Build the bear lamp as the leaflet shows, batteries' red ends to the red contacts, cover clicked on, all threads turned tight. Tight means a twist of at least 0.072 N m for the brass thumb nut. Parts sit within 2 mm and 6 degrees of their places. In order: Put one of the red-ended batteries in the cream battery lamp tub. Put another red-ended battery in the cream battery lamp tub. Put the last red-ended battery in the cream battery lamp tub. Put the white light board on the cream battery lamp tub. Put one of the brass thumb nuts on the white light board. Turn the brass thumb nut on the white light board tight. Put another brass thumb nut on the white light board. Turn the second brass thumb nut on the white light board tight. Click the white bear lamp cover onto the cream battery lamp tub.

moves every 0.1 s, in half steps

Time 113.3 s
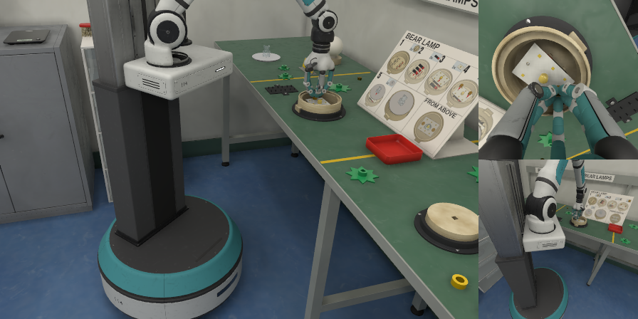C531 R575635593500600500478500598009t500488647i512496647m507510647r492510647l488496647e500503579

R497498499502396499500
R497498499502394499500
R497498499499394498500
R497498499499394498500
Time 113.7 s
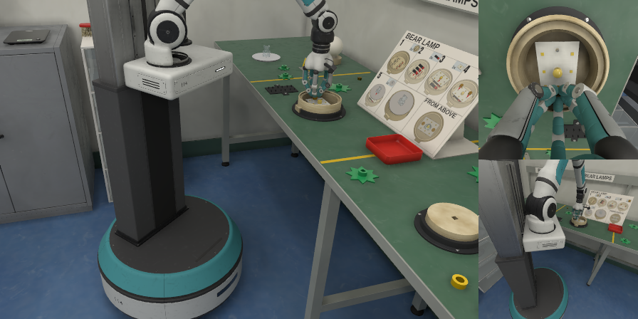C531 R575635593501600500416500554009t500488647i512496647m507510647r492510647l488496647e500503579

R497498499500398500500
R499502498500430500500
R499508498500474500500
R497508499500530500500
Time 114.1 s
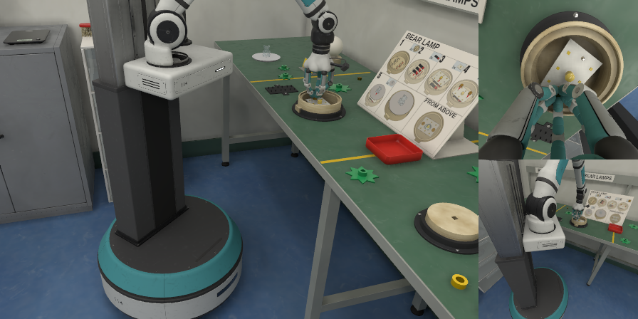C531 R575635593500600500400500507009t500488647i512496647m507510647r493510647l488496647e500504579

R497504499500576500500
R497504499500600500500m500500499
R497504499500606500500
R497504499500608500500
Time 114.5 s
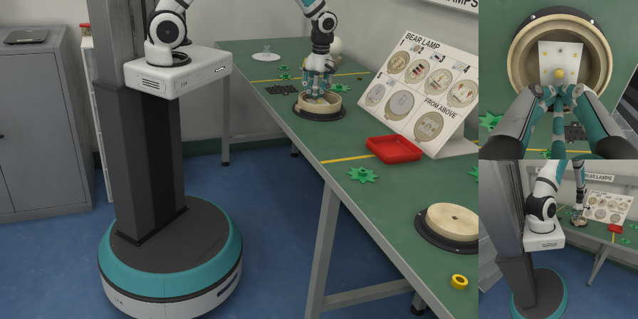C531 R575635593501600500424500565009t500488647i512496647m508510647r493510647l489497646e500504579

R497504499500608500500m499499499
R497504499500608500500
R497504499500608500500r500498500
R497504499500608500500
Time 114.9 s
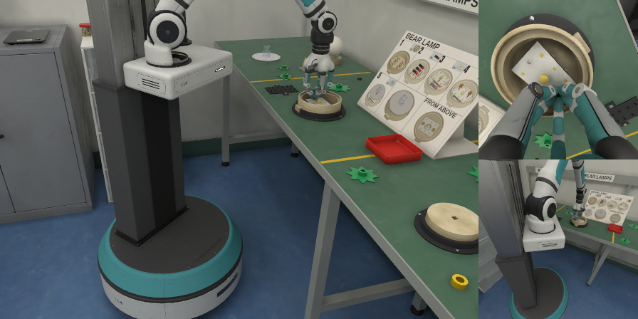C531 R575635593501600500491500600009t500488647i512496647m508510647r493510647l489497646e500504579

R497504499500608500500r499498500
R497504499500608500500m498499499
R497504499500608500500m499499500
R497504499500608500500
